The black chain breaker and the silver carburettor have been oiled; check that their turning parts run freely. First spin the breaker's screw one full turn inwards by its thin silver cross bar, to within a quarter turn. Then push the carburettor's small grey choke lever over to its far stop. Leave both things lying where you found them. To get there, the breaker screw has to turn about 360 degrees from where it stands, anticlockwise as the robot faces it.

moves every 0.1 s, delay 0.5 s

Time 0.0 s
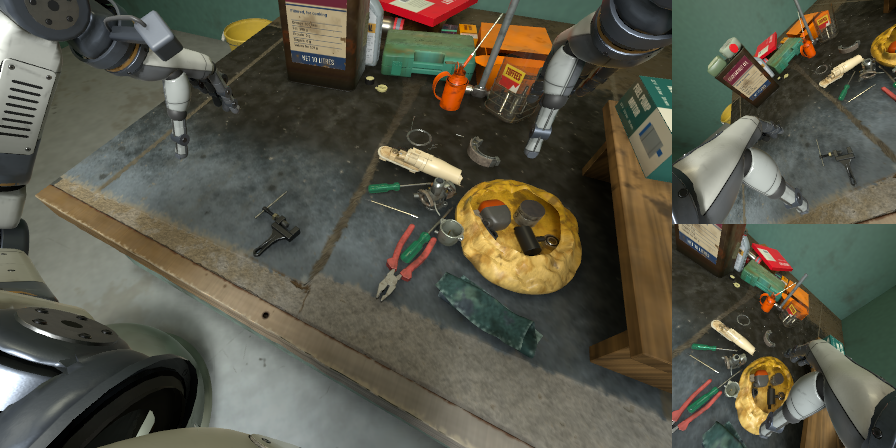C553 R569556334500600501541499591096t515488623i521606624m504606625r487607622l472604602e599534262 L458568345500600500460499409096t515512623i521394624m504394625r487393622l472396602e413565289

hold
Rt507504501i500503499m500501500
Rt537527501i501509496m500509499r500504499
Rt558557487i503525486m500522495r499513495l497504497
Rt550582467i505530479m500539482r497528485l494509493
Rt510588453i505530475m500535479r496531480l490516486
Rt486561464i503516485r496521484l491516485
Rt480531482i501505495l494508492
Rt489509496i499498502m501500501r499502498
Rt495495505i493473521m500479514r500489509l499499500
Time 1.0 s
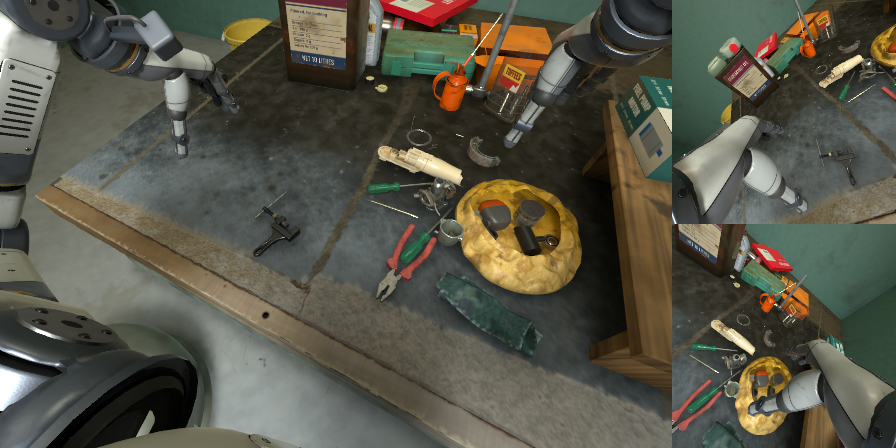C553 R569556334500600500541499591082t565525619i523621617m504622623r487615619l471605602e599534262 L458568345500600500460499409096t515512623i521394624m504394625r487393622l472396602e413565289

Rt492480512i490441528m500425517r503447521l502477512
Rt482465511i492420520m501400482r506409497l510438505
Rt471457501i497438506m502421455r507415458l515425476
Rt472463493m502466456r504453448l512448458
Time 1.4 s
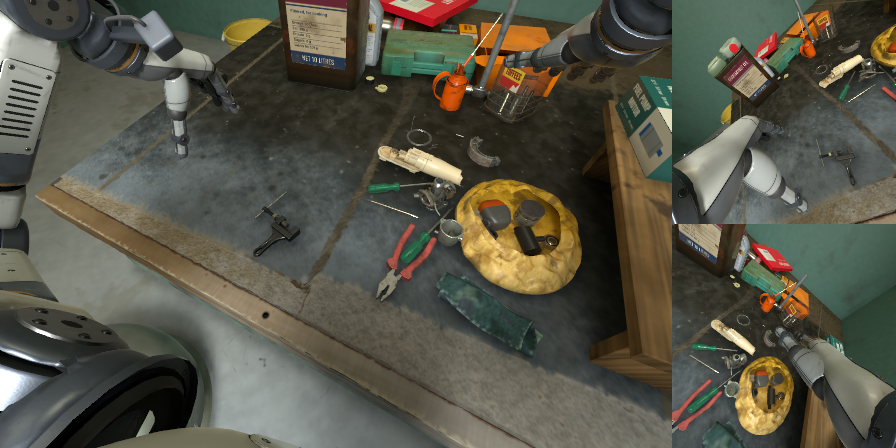C553 R569556334500600501541499591031t562600576i526641600m504651604r483642601l462618591e599534262 L458568345500600500460499409096t515512623i521394624m504394625r487393622l472396602e413565289

Rt482477493r502489467l507483464
Rt490489496i500497499m501499494l503499484
Rt496495498i500495499m500500498r500500496l501501494 Lt500499500i500501500m500501500r500501500l500501500
Rt497497499r500500498 L501502500500502500500t500496501i500502501r500503500l500502501
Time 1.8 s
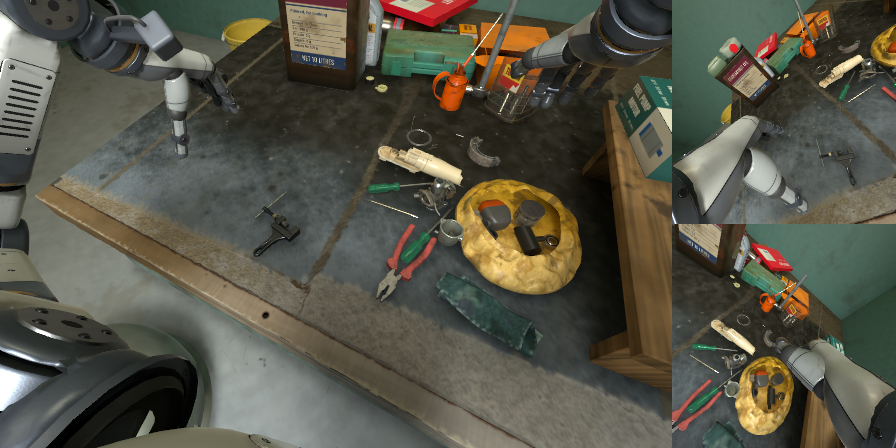C553 R569556334500600500541499591000t546576589i516572629m505560608r487566613l468572604e599534262 L458568345500600500460499409096t515512623i521394624m504394625r487393622l472396602e413565289

Ri501496499 L501504500501505500500t500489503i500505502m500504501r500505500l500503502
L502508499501508500500t500495501m500501500
L504512499501512500500t500499500i500502501m500501500r500501500l500499499
L505515499502516501500t500501499i500501499m500504499r500503500l500502501
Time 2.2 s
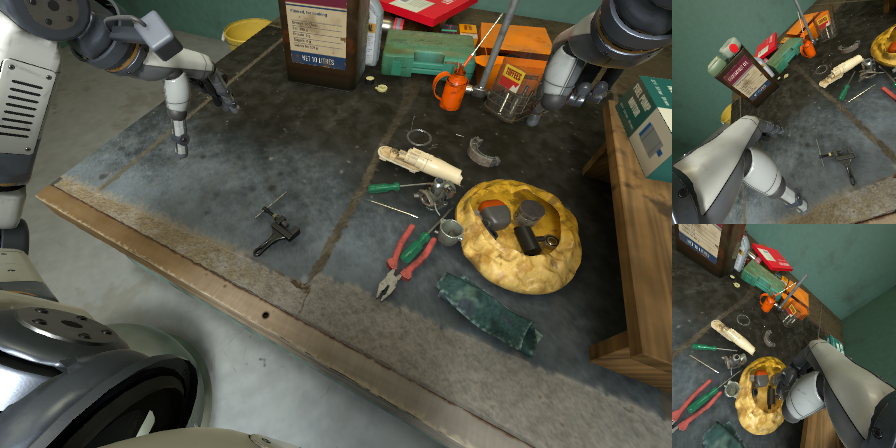C553 R569556334500600501541499591000t523546581i517553626m506543575r490540568l477538561e599534262 L458568345500600500460499409096t515512623i521394624m504394625r487393622l472396602e413565289

L505517498502518501500t500499499r500504500l500503502
L505517498502518500500t500497500i500503499m500505500r500505500l500503502
L506517498502518500500t500496500i500501500m500501500r500505500l500503502
L506517498502518501500t500486501i500507501m500505500r500504500
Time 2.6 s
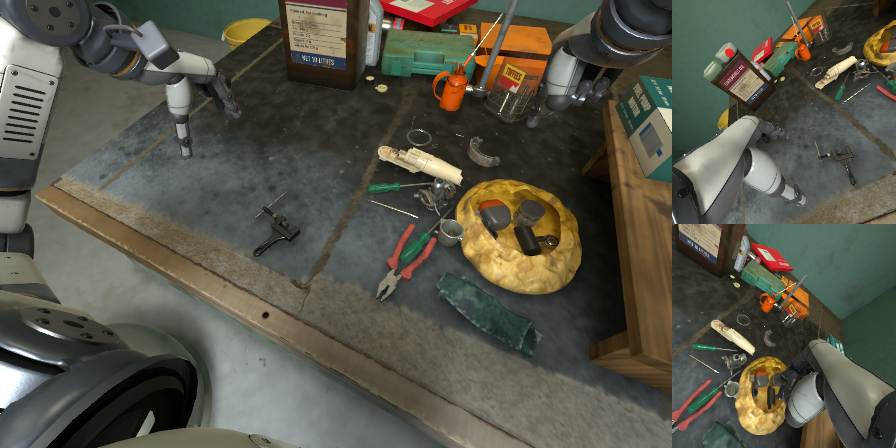C553 R569556334500600501541499591000t521544581i517548625m506544575r490540566l478539559e599534262 L459570345500600501451500413091t515504625i521400626m504396626r488398622l472399604e414569288

L505517499502518501500t500494501i500504501m500502500r500504500l500503501
L505518499502519500500t500487501i500509501m500505501
L506518498502519500500t500500499i500499500m500501501
L506517498502518501500t500490499i500504500m500504500
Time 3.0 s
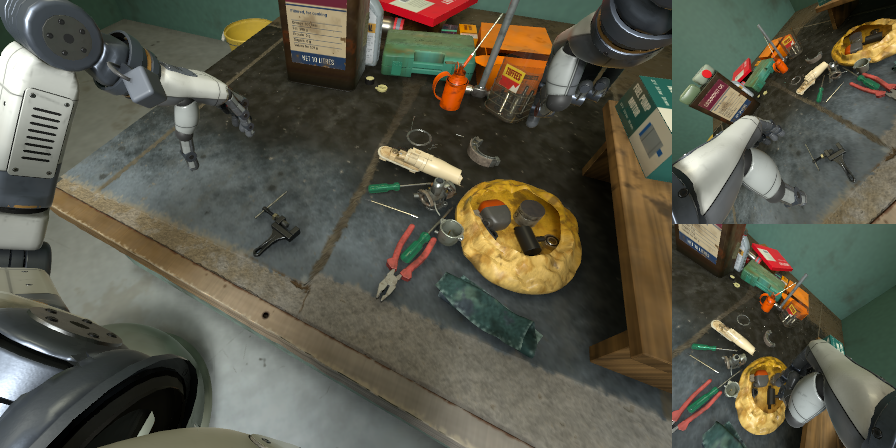C553 R569556334500600501541499591000t521544581i517548625m506544575r490540566l478539559e599534262 L461578344500600504430502429087t515503624i521402625m504401625r488402622l472402606e416575286

L505517498502518501500t500507499i500496499m500500499
L505517498502519500500t500508499i500500499m500502499
L505517499502518500500t500510500m500501500
L505517499502518501500
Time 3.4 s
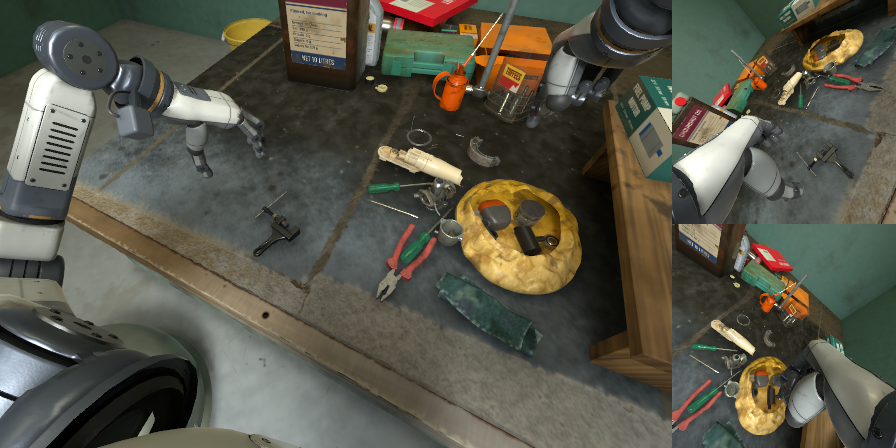C553 R569556334500600501541499591000t521544581i517548625m506544575r490540566l478539559e599534262 L463585344501600507413504451069t515492626i521409626m504405626r488407622l472406607e417578285

L506518498502519501500
L505517498502519500500
L505517499502518500500
L505518498502518501500
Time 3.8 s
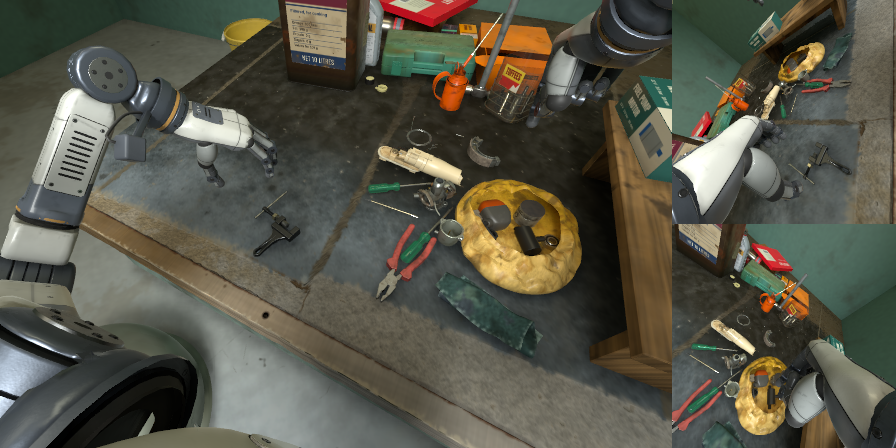C553 R569556334500600501541499591000t521544581i517548625m506544575r490540566l478539559e599534262 L466593343502600509403504477074t515496624i521408625m504407625r488407622l472406607e419579285

L505517498502518501500
L505517499502518500500
L505517499502518500500
L506519499502518501500
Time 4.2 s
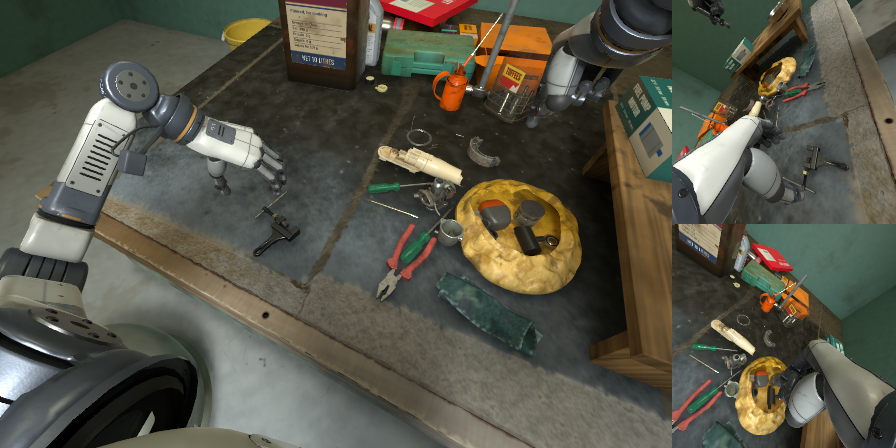C553 R569556334500600501541499591000t521544581i517548625m506544575r490540566l478539559e599534262 L468600343505599511400504505076t515499625i521408625m504408625r488407622l472406607e421580287

L505522499502518501500
L504528501502517500500
L504535502502516500500
L503533503501513501500
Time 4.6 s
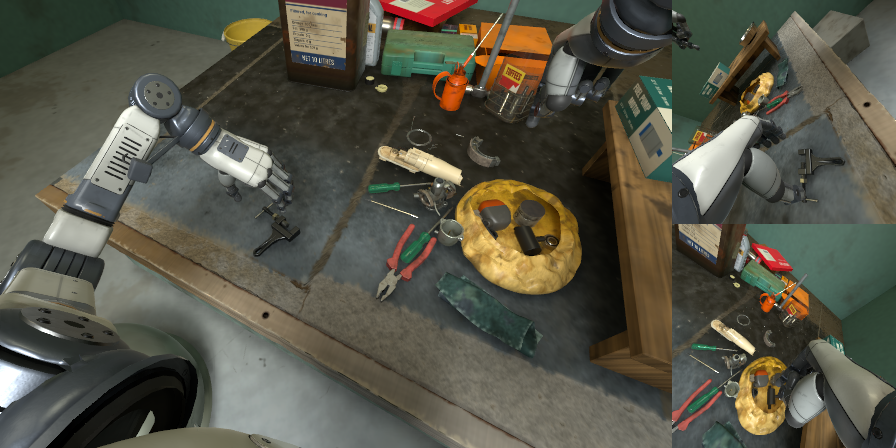C553 R569556334500600501541499591000t521544581i517548625m506544575r490540566l478539559e599534262 L470608342507599513405503532076t515499625i521408625m504408625r488407622l472406607e424581290

L502526502501509501500
L501516501501505500500
hold
hold
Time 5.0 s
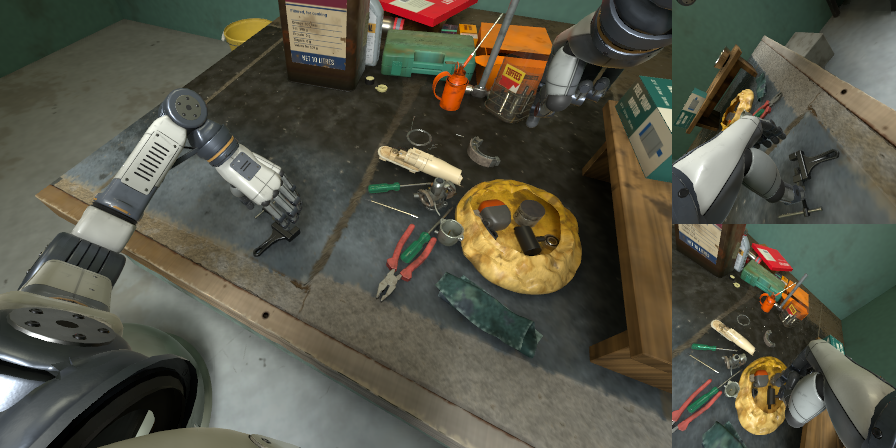C553 R569556334500600501541499591000t521544581i517548625m506544575r490540566l478539559e599534262 L473619342510599513417501556076t515499625i521408625m504408625r488407622l472406607e429583293

hold
L500501500
L501504500500501500500
L503506500
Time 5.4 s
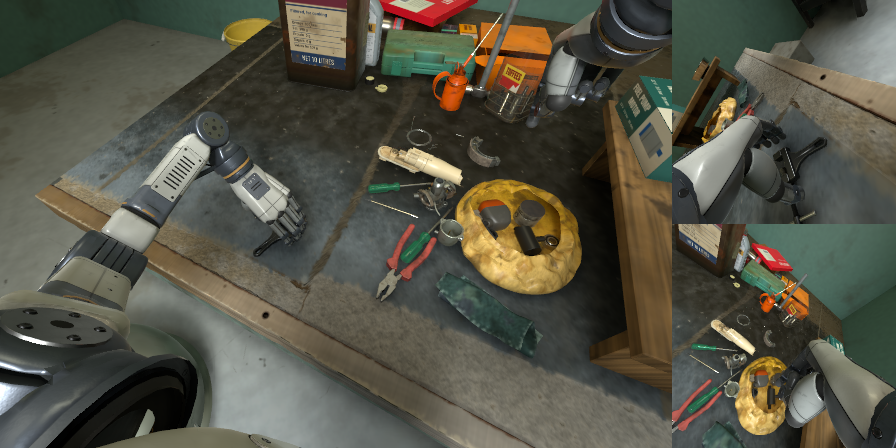C553 R569556334500600501541499591000t521544581i517548625m506544575r490540566l478539559e599534262 L473628343512598513424500565076t515499625i521408625m504408625r488407622l472406607e432585294

L503505500500501500500
L502505499
L502505499500501500500
L502505500
L503504502
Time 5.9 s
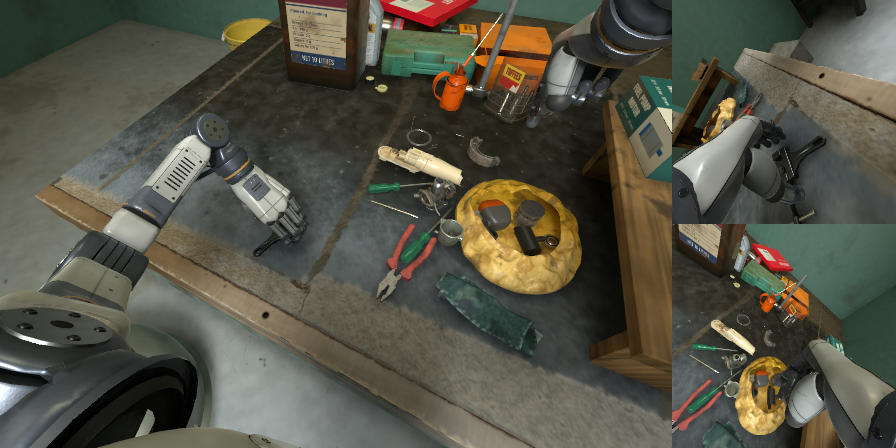C553 R569556334500600501541499591000t521544581i517548625m506544575r490540566l478539559e599534262 L474629343512598513425500566076t515499625i521408625m504408625r488407622l472406607e433585295

L503504503
L502505503
L499500499
hold
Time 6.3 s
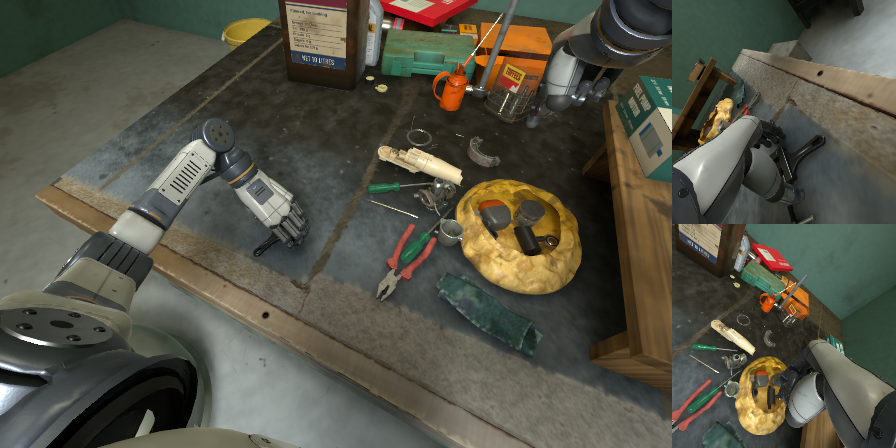C553 R569556334500600501541499591000t521544581i517548625m506544575r490540566l478539559e599534262 L475632343512598513426500567076t515499625i521408625m504408625r488407622l472406607e434586295

hold
hold
hold
hold
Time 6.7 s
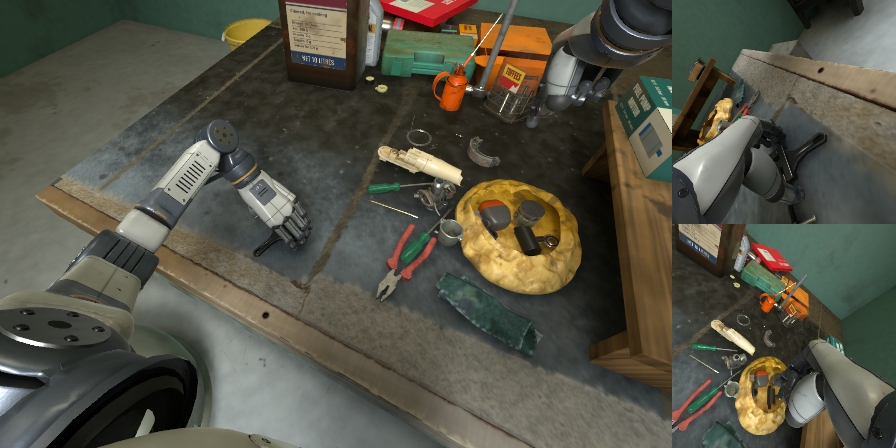C553 R569556334500600501541499591000t521544581i517548625m506544575r490540566l478539559e599534262 L476632344512598512426501567076t515499625i522407625m504408625r488407622l472406607e435586295

Li500502500r500503500l500502501
Lt500493501i500505501m500502500
Lt500484501i500509501m500505500r500502500
Lt501476499i500513500m500507499
Lt501482499m500505500
Lt500511498i500496499m500498500
Lt499519499i500490500
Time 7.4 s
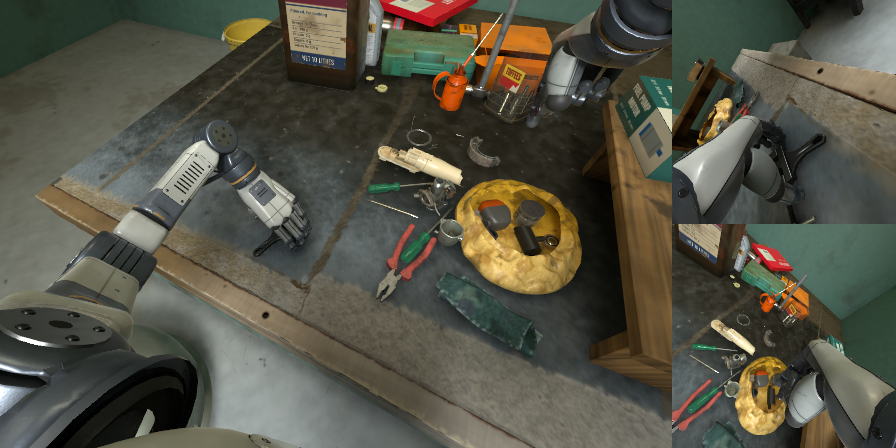C553 R569556334500600501541499591000t521544581i517548625m506544575r490540566l478539559e599534262 L475632343512598513426500567074t515498625i521409625m504408625r488409622l472407608e434586295

Lt499519499i500488500m500497500
Lt499506500i500493500
Lt500499500m500499500
Lt500493500i500503500m500505500r500505500l500508501
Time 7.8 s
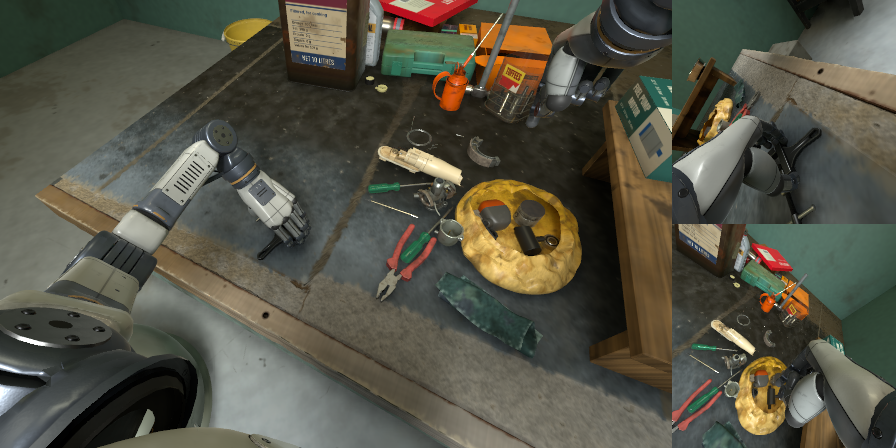C553 R569556334500600501541499591000t521544581i517548625m506544575r490540566l478539559e599534262 L475632343512598513426501567052t516482625i521419625m504412625r488410622l472408608e434586295

Li500504500
Lt500494500i500505500m500505500r500505500l500507500
Lt500495500i500505500m500499500r500505500l500505500
Lt500495500i500505500m500499500r500505500l500505500
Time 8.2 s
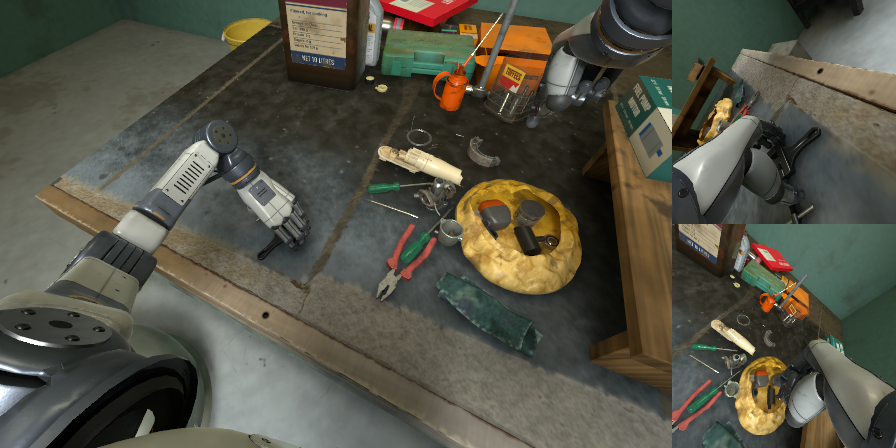C553 R569556334500600501541499591000t521544581i517548625m506544575r490540566l478539559e599534262 L475632343512598513426500567075t515498624i521407625m504409625r488410622l472408608e434586295

Lt500495500i500506500r499500500l500506500
Lt500496500i500506500r500499500l500505500
Lt500496500i500506500l500505500
Lt500496500i500506500l500506500
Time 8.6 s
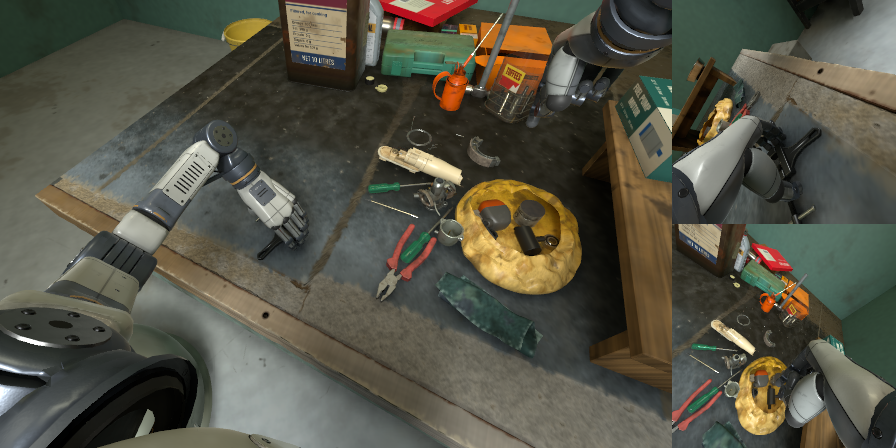C553 R569556334500600501541499591000t521544581i517548625m506544575r490540566l478539559e599534262 L475632343512598513426500567064t515491624i521411625m504413625r488415622l472418609e434586295

Lt500496500i500505500l500505500
Lt500497500i500505500l500505500
Lt500501500i500505500l500505500
Li501505500l501505500
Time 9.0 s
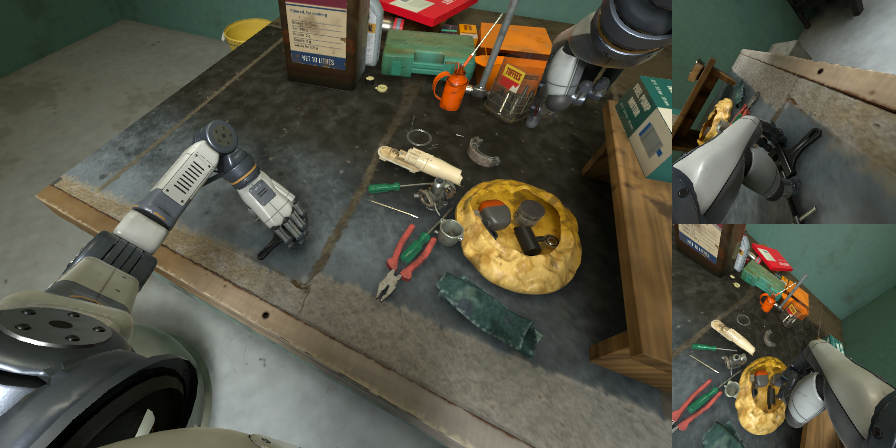C553 R569556334500600501541499591000t521544581i517548625m506544575r490540566l478539559e599534262 L475632343512598513426500567057t515486624i521416625m504412625r487415622l472424609e434586295

Li501505500l501505500
Li500505500l500505500
Li500505500l500505500
Li500505500l500505500
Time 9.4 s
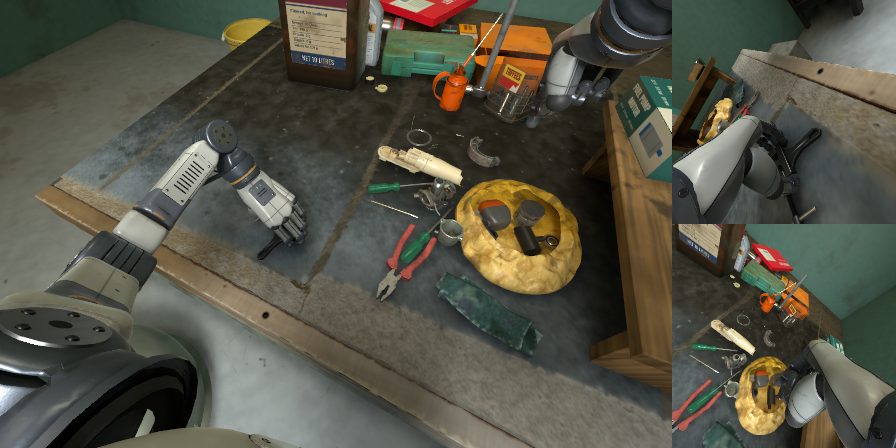C553 R569556334500600501541499591000t521544581i517548625m506544575r490540566l478539559e599534262 L475632343512598513426500567052t515483624i520420625m504412625r488415622l472431609e434586295

Li500505500l500505500
Li500505500l500505500
Li500505500l500505500
Li500506500l500505500
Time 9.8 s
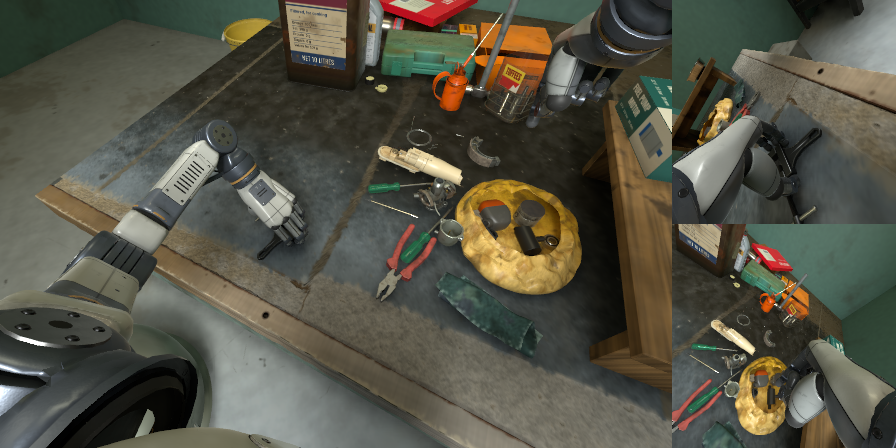C553 R569556334500600501541499591000t521544581i517548625m506544575r490540566l478539559e599534262 L475632343512598513426501567051t515485624i521424625m504412625r488415622l472438609e434586295

Lt500497500i500502499m500501500l499497501
Lt501482498i500510498m500505500r500502500l500478500
Lt502469492i500517495m500509499r500504500
Lt503463488i499521494m500510499r500505500
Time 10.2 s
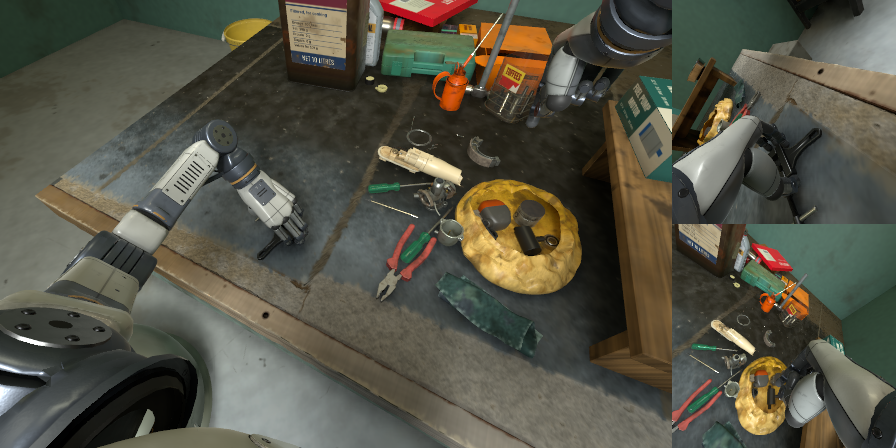C553 R569556334500600501541499591000t521544581i517548625m506544575r490540566l478539559e599534262 L475632343512598513426501567050t515485624i521427626m504412625r488415622l472444609e434586295

Li499522493r500506500
Lt503464488i499525493m500513498l501502500
Lm501513498r501506499
hold
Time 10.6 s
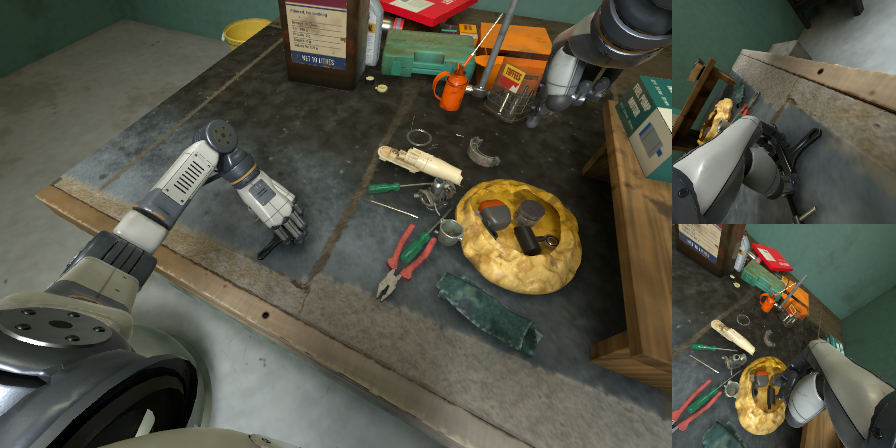C553 R569556334500600501541499591000t521544581i517548625m506544575r490540566l478539559e599534262 L475632343512598513425501567045t515481624i521428625m504414625r487416622l471428610e434586295

L500499500501501501500t502464487i499524493m501512498
R499500501 L501492500502501501500
R498500501499500499500 L503481499503501501500
R497500501498500499500 L506469498505501501500
R496501501498500498500 L510460497508502502500
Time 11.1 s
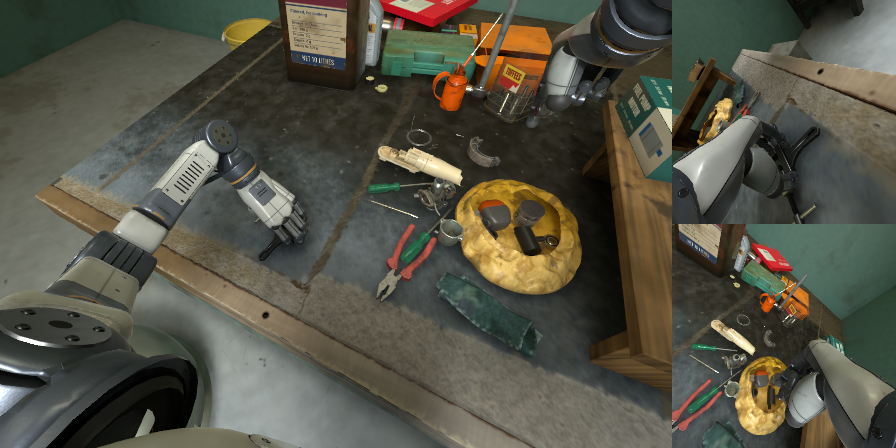C553 R569556334500600501541499591000t521544581i517548625m506544575r490540566l478539559e599534262 L475632343512598513426501567043t516480624i521428626m504415625r487417622l473426609e434586295

R495501501498500498500 L518457494511504503500e489486504
R495501502497500498500 L527462491513505504500e494487506
R494501503496500498500 L536474488515505504500
R492502503496500497500 L542484487516506504500
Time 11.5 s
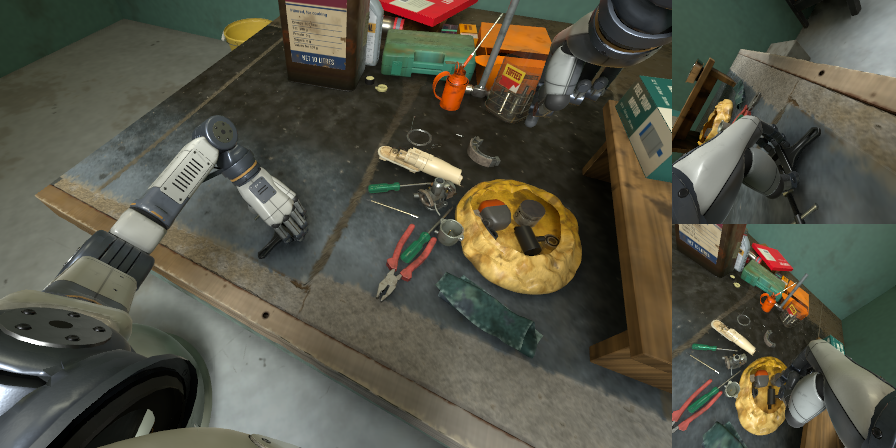C553 R569556334501600499541500591000t521544581i517548625m506544575r490540566l478539559e598534263 L476627343510598516427497568043t516480624i521429626m504415625r487417621l473426609e432584295

R492502503496500497500 L544489486516506505500
R491502503496500497500 L544490486516506505500
R491502503496499496500 L543490486515506504500
R490502504495499496500 L544490486516506504500
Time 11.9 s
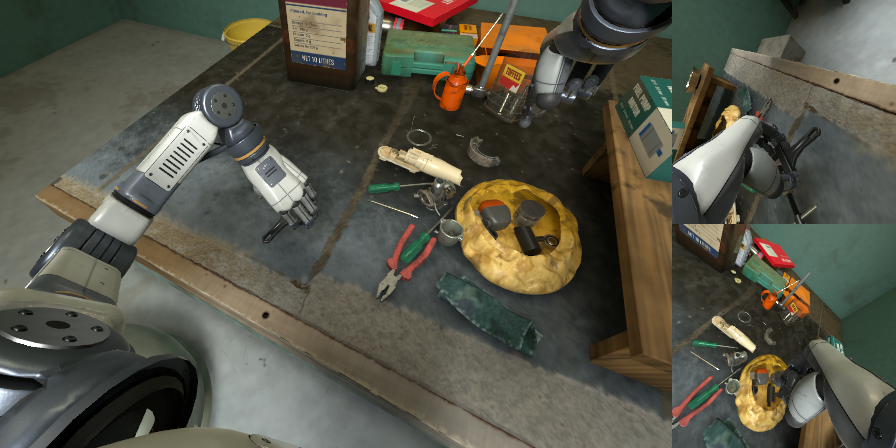C553 R567556335504600495541503591000t521544581i517548625m506544575r490540566l478539559e594532266 L485610340506594532431481570043t516480624i521429626m504415625r487417621l473426609e431580297

R490502505495500497500 L544491486516506504500t500464487r501506500
R491502504495500497500 L544491486516506504500
R491503503495500496500e485491506 L543491486516506505500
R491504503496500496500e486490505 L544491486516506505500
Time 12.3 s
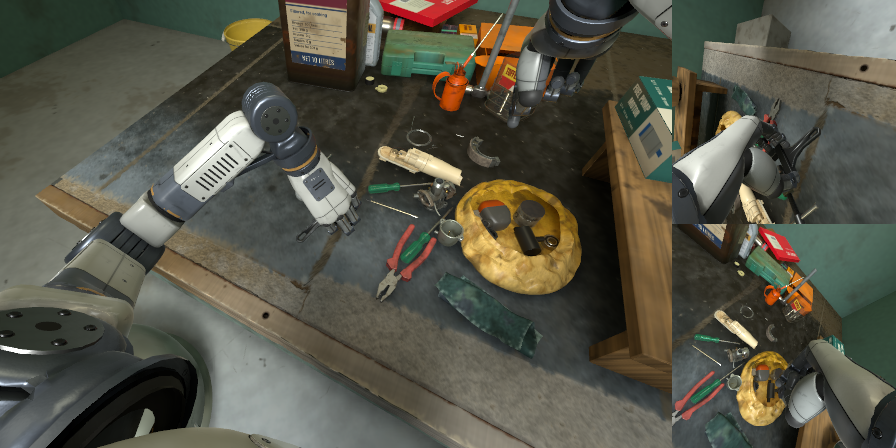C553 R563558336508599489541507591000t521544581i517548625m506544575r490540566l478539559e589531269 L504606335503584553440459568043t516480624i521428626m504415625r487417621l473426609e441583302

R494506502496500497500e489494504 L543492487515506504500
R498509500497500498500e494497503 L542492487516506504500
R501511498498500498500e501499499 L542492487516506505500e542485503
R504511497e505501498 L542491487516506505500e541474507
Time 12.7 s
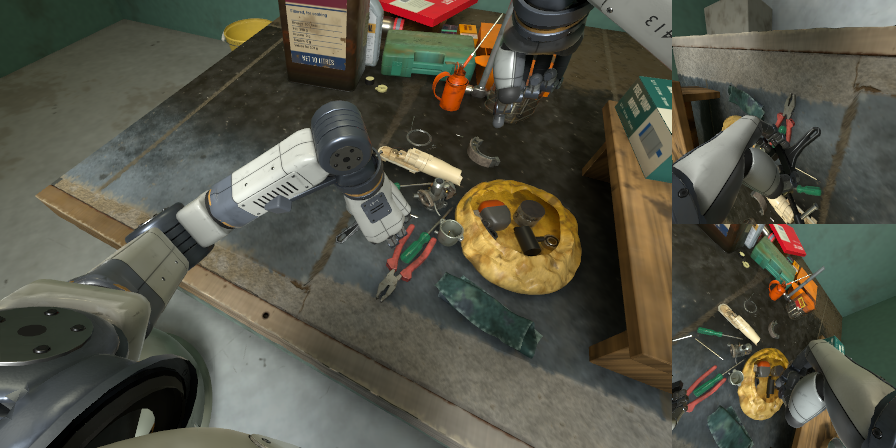C553 R559559337514597481541512591000t521544581i517548625m506544575r490540566l478539559e582528273 L523602330502569572449439561043t515480624i521428626m504415625r488417622l473426609e459583307

R504511497 L539492488514505504500e537470506
R504509497 L532494490512504503500e532473502
R504507498 L525495492509504502500e525482498
R503506498 L516497495506503502500
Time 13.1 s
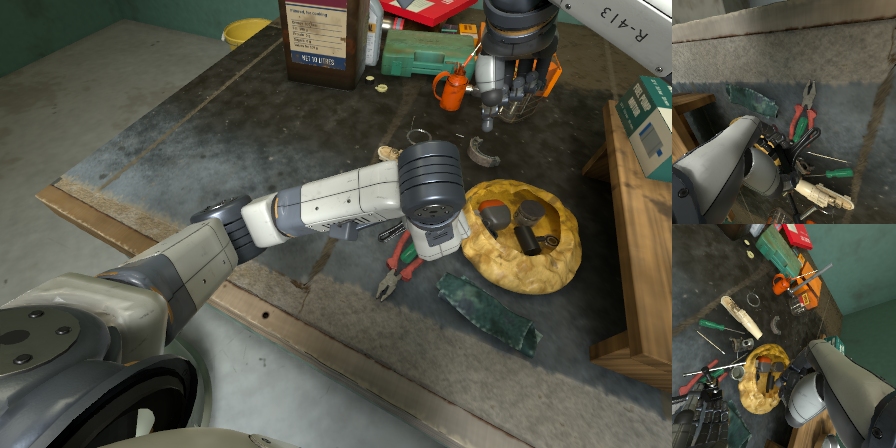C553 R557561337518595476541515590000t521544581i517548625m506544575r490540566l478539559e579526274 L542598325504551586459422548043t515480624i521428626m504415625r488417622l473426609e478579308

R502505498 L508498498
R502504499
hold
hold
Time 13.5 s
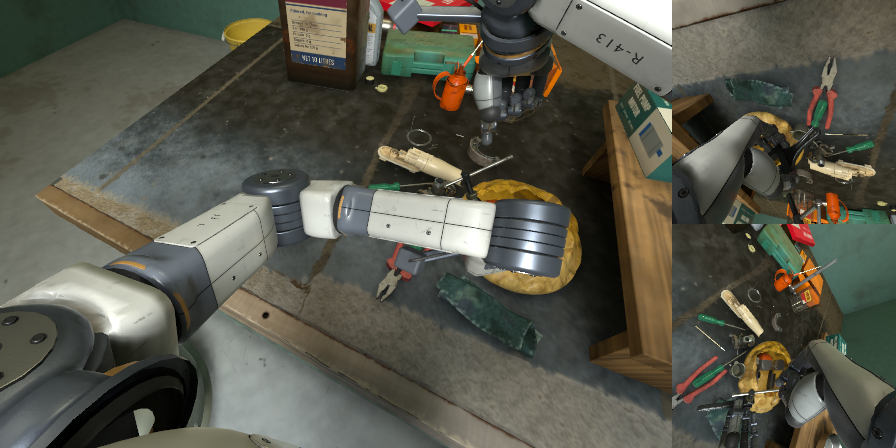C553 R559566336519595475542515590000t521544581i517548625m506544575r490540566l478539559e582528273 L558594321508532594468411533043t515480624i521428626m504415625r488416622l473426609e492568309

R506504498
R512510496 L500500499
R514516494
R514517492
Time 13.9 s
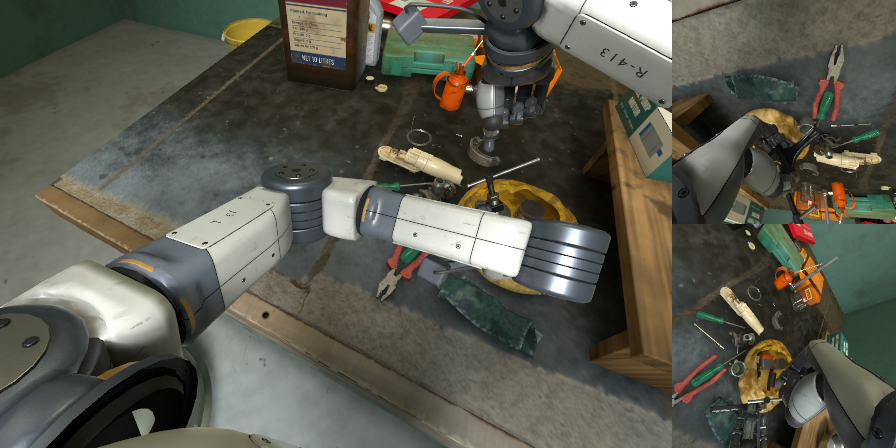C553 R560568336518595475542515590000t521544581i517548625m506544575r490540566l478539559e583528273 L561593321509529595469410531043t515480624i521428626m504415625r488416622l473426609e494568309

R513510486
R509501480
R500498476
R490499476i500498499
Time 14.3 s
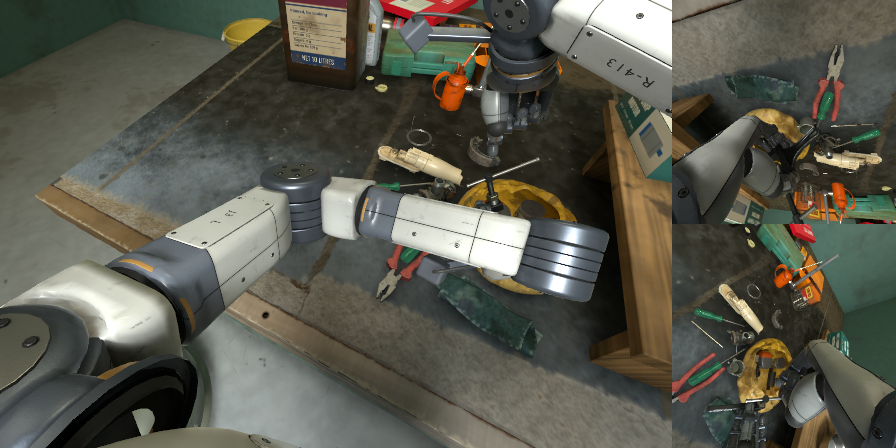C553 R563571335519595475542515590000t521544581i517548625m506544575r490540566l478539559e587530271 L561593320509530595469410531043t515480624i521428626m504415625r488416622l473426609e494568309

R482503482499500500500i500498499
R477507490e492496506
R476512502i500497499e486496511
R481513513e483499513
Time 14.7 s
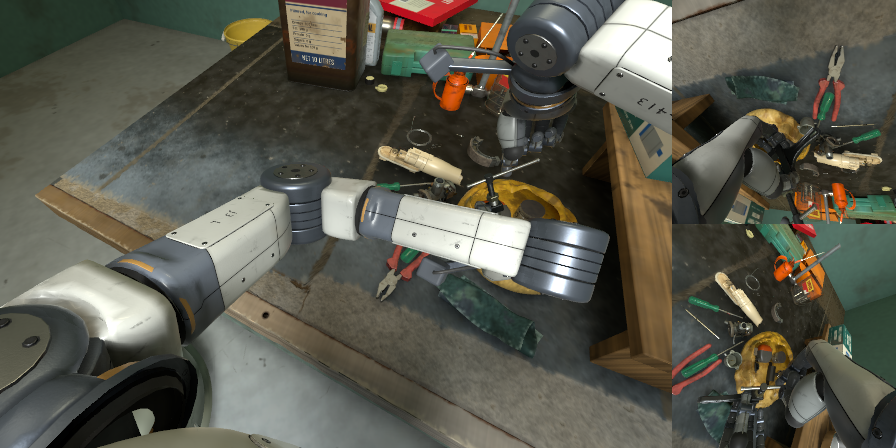C553 R568574328519595476542515590000t521544581i517549625m506544575r490540566l478539559e594532266 L561593320509530595469410531043t515480624i521428626m504415625r488416622l473426609e494568309

R490512521
R500508525i500499500
R510503524
R519497519i500502501
